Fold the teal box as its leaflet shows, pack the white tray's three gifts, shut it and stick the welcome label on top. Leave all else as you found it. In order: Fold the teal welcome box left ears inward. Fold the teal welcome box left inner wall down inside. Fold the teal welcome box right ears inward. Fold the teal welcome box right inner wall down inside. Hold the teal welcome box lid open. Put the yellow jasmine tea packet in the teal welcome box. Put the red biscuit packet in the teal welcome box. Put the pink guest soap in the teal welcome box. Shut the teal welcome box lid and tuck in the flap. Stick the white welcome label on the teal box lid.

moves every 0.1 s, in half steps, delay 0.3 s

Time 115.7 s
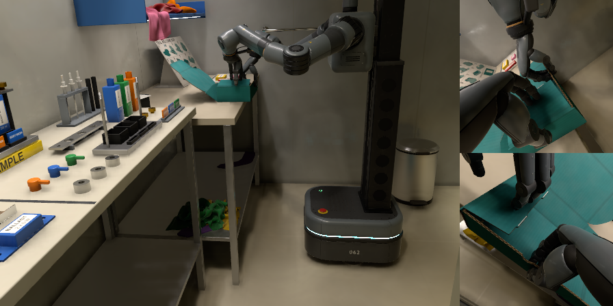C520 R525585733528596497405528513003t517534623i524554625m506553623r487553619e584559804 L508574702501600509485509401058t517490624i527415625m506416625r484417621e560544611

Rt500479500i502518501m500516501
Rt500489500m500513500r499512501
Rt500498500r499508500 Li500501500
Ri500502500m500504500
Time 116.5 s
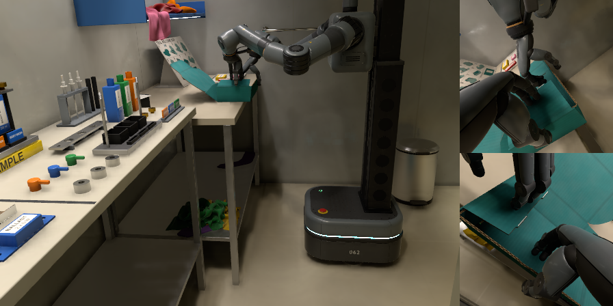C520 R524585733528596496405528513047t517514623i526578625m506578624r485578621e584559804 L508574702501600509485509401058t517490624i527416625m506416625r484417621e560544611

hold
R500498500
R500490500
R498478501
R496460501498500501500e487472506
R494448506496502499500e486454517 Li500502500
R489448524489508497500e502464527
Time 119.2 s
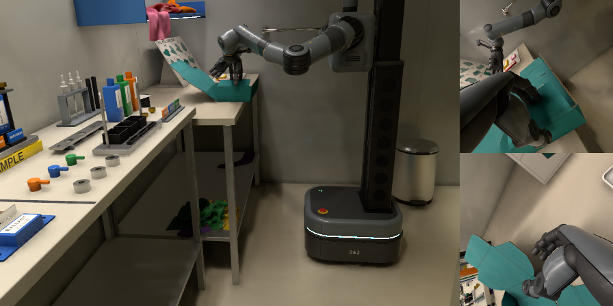C520 R477569792479502402437576515047t517515623i526578625m506578624r485579621e593565808 L508574701501600509485509401057t517490624i527417625m506416624r484417621e560544611

R477510480
R490506487500502500500
R496502495
hold
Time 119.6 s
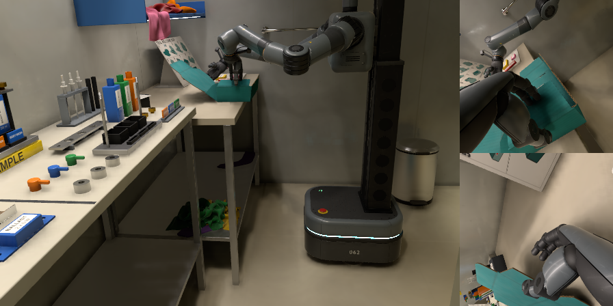C520 R466573792469488406440579510047t517515623i526578625m506578624r485579621e583561802 L508574701501600509485509402057t517490624i527416625m506416624r484417621e560544611

hold
R498498492t500503500i500497500m500497500r500498500
R493498483t500505500i500495500m500495500r500495500
R489498472i500495500m500495500
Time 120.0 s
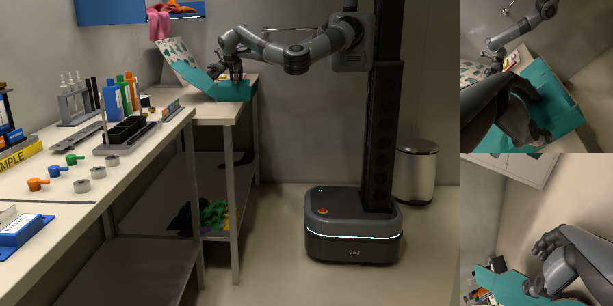C520 R465574791468488406440579510047t517515623i526578625m506578624r485579621e582561801 L508574701501600509485509401057t517490624i527417625m506416624r484417621e560544611

R487496464t500504500i499495500m500495500r500495500
R485496459499500498500t500504500i499494500m500495500r500495500
R484494457i499494500m500495500r500495500
R485496459t500503500i499494500m500495500r500496500
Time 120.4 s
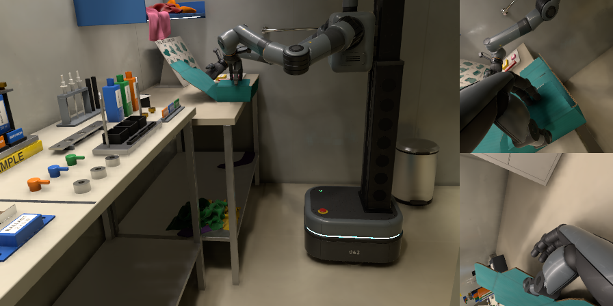C520 R463574786468488406440579511038t517519623i526573625m506574624r485574621e582561800 L508574702501600509485509401057t517490624i527417625m506416624r484417621e560544611

R486496462t500503500i499494500m500495500r500496500
R489496472t500504500i499494500m500495500r500496500
R495498483t500504500i499494500m500495500r500496500
R498500492t500504500i499494500m500495500r500496500
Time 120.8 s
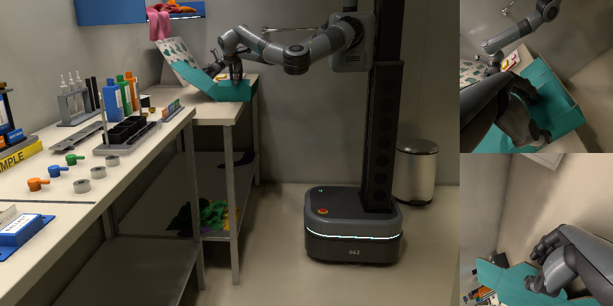C520 R460573777468489406440580510028t517522623i525566625m506567625r485569621e580562796 L508574701501600509485509401057t517490624i527417625m506416624r484417621e560544611

Rt500504500i499494499m500495500r500496500
Rt500504500i499493499m500495500r500496500
Rt500504500i499494500m500495500r500496500
Rt500504500m500495500r500496500 Li500499501
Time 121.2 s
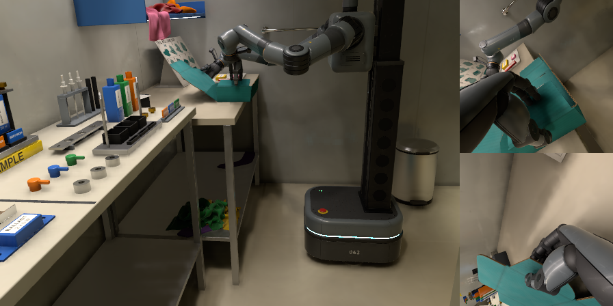C520 R459572774468489406440579510017t517527623i525559625m506561625r486564621e580563795 L508574701501600509485509401057t517490624i527417625m506416624r484417621e560544611

Rt500504500m500495500r500495500
Rt500505500m500495500r500495500
Rt500505500r500495500 Li500499500
Rt500505500r500495500
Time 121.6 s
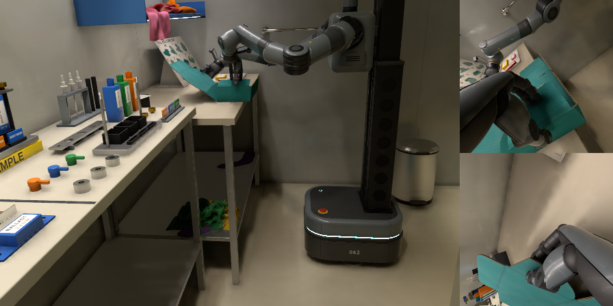C520 R459572774468489406440579510006t517531623i524552625m506555625r486559621e580563794 L508574701501600509485509401057t517490624i527417625m506416624r484417621e560544611

Rt500507498i500494498m500498499r501493500 Li500499499
Rt502522491i499485494m500493496
Rt505535481i498477488m500488493r501493497
Rt506538479i498476487m500488493r501493497
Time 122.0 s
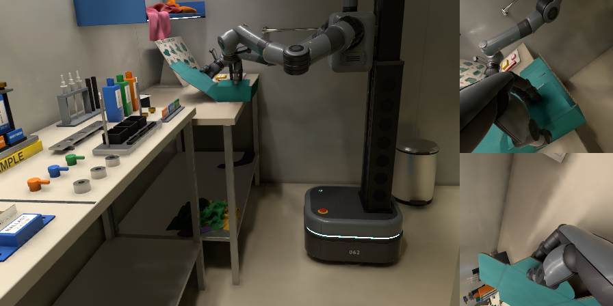C520 R459572774468489406440579510001t517535624i524552625m506552625r487553621e580563794 L508574701501600509485509401057t517490624i527417625m506416624r484417621e560544611

Rt506538479i498475487m500487493
hold
hold
R504494501501500502500m500488493
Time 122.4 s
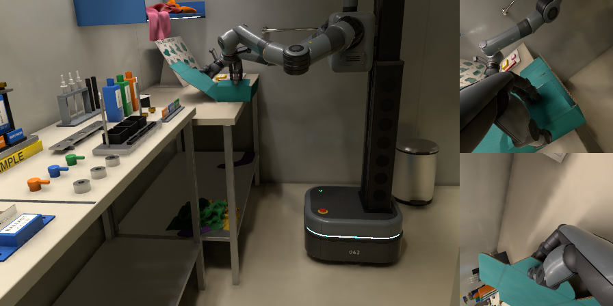C520 R459572774468489406440579511000t517537623i524550625m506550624r487550621e580563795 L508574702501600509485509401057t517490624i527416625m506416624r484417621e560544611

R510488499500500508500
R520478498503500518500
R529470497504500526500
R534466496506500532500
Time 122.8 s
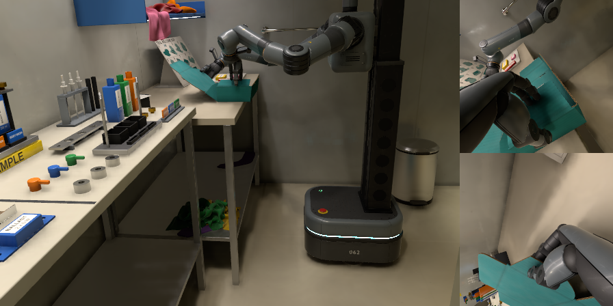C520 R459572774468489406439578511000t517537623i524550625m506550624r487550621e580563795 L508574702501600509485509402057t517490624i527416624m506416624r484417621e560544611

R538466494506500534500e547538510
R542468493506500534500t507538479r501493496
R544470495504500534500
R544474495504500532500
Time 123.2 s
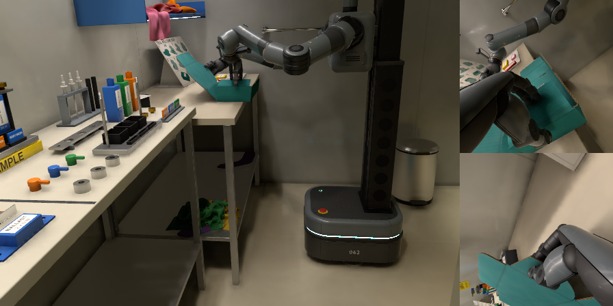C520 R466565773471486405424564514000t516537623i524550625m506550624r487550621e588571796 L508574702501600509485509402057t517490624i527416624m506416624r484417621e560544611

R546476494506500532500 Li500500501
R546480494506500534500
R548482493506500534500 Li500501500
R548486493506500532500 Li500501500
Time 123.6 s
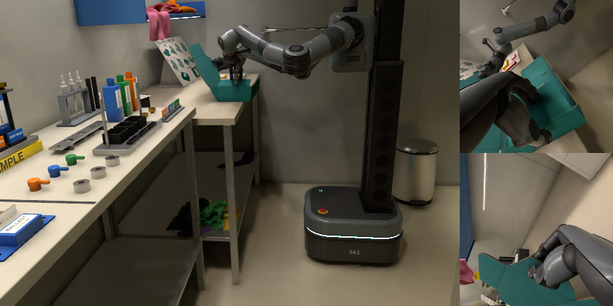C520 R475559771475483405411542516000t517537623i524550625m506550624r487550621e597578797 L508574702501600509485509402057t517490624i527416624m506416625r484417621e560544611

R548490493506500534500
R548494491506500534500
R546496492505500530500
R538498494505498524500
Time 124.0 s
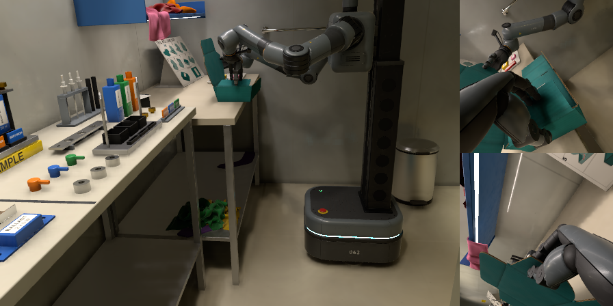C520 R486556769479482404403518518000t517537623i524550625m506550624r487549621e606585794 L508574702501600509485509402057t517490624i527416625m506416625r484417621e560544611

R526500496503498516500
R512502498500498508500 Li500501499
hold
hold
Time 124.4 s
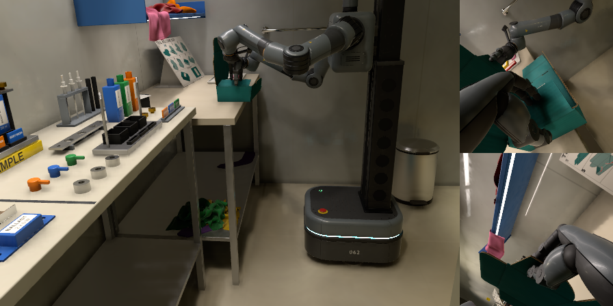C520 R495554768483481403402497518000t517537623i524550625m506550624r487549621e613590789 L508574701501600509485509401057t517490624i527416625m506416625r484417621e560544611

R500502500 L499508503
R500502500502500499500 L498516507497504499500
L497524511496506499500i500500501
L495528512496506501500
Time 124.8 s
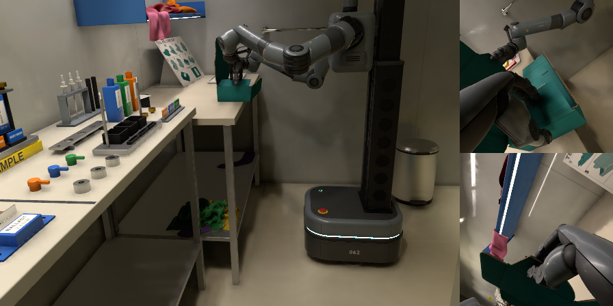C520 R496554768484481403402494518000t517537623i524550625m506550624r487549621e614591788 L508574702501600509485509401057t517490624i527417624m506416625r484417621e560544611

L495528510494504502500
L494526506492502502500
L492524502494500502500m500499501
L492522500496500501500m500499501
